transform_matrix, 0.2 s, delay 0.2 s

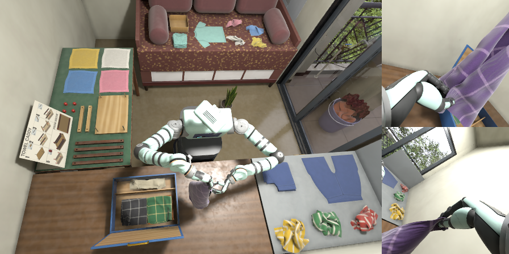R 528 -89 561, 42 40 -81, 36 75 56, 0, tips 13 39 105, 20 44 106, 3 39 106. L 488 -28 298, -18 -96 -21, -97 14 17, 2, tips 13 -29 104, 18 -42 105, 3 -45 105. Base. Camera 715 -296 1580, -44 13 -89, 10 99 9
right matrix: -0.831 0.360 0.423 0.528 0.529 0.746 0.404 -0.089 -0.170 0.560 -0.811 0.561; gripper: 0.000; thumb: 0.013 0.039 0.105; index: 0.020 0.044 0.106; middle: 0.003 0.039 0.106
left matrix: 0.136 -0.975 -0.178 0.488 -0.235 0.143 -0.961 -0.028 0.962 0.172 -0.210 0.298; gripper: 0.002; thumb: 0.013 -0.029 0.104; index: 0.018 -0.042 0.105; middle: 0.003 -0.045 0.105
base: 0.000 0.000 0.000

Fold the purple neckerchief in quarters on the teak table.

right thumb: 0.015 0.058 0.097; index: 0.017 0.032 0.101; middle: 0.004 0.033 0.102
left gripper: 0.000; thumb: 0.013 -0.036 0.105; index: 0.018 -0.038 0.104; middle: 0.003 -0.038 0.105
